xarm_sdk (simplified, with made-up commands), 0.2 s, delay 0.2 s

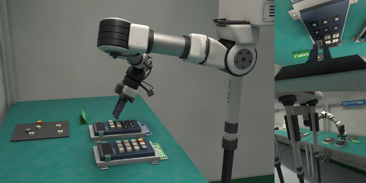R 510 -350 68, 45 -6 -89, 13 99 0, 17. Base. Camera 844 863 508, -32 -91 -27, -94 33 0
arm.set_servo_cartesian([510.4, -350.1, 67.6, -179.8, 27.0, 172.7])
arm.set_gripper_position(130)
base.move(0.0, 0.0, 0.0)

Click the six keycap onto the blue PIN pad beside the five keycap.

arm.set_servo_cartesian([509.5, -350.6, 61.8, -179.7, 26.9, 172.5])
arm.set_gripper_position(0)
base.move(-0.2, -0.2, 0.0)
